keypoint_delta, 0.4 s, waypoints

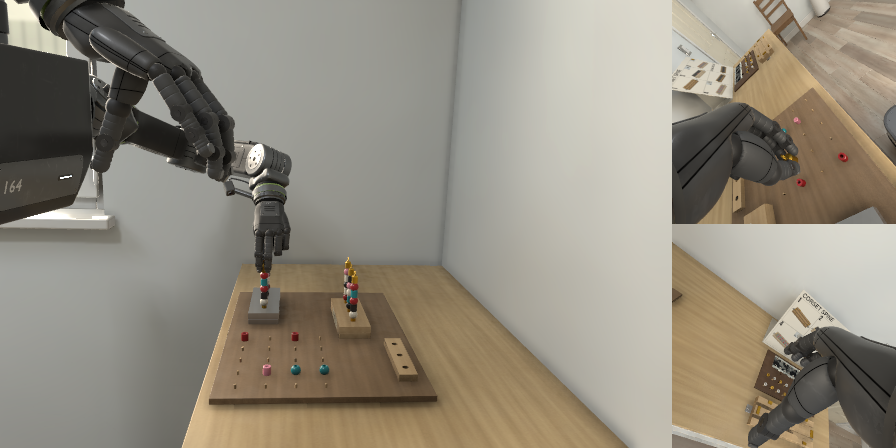R -137 39 416, 0 100 0, 100 0 -9, 81, tips 13 -10 103, 18 89 104, 3 90 105, -11 90 102, -24 88 86. L -124 267 931, 0 100 -1, -17 1 99, 4, tips 12 -30 105, 20 -47 105, 5 -48 106, -8 -35 51, -18 -34 46. Base. Camera 416, 1 20 98, 100 -3 0

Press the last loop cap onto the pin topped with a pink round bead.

R500500500500500500500500500t500500500 L491476612498501495497501504t500492498i500502500m500506498r500500500l500500500 B500500500
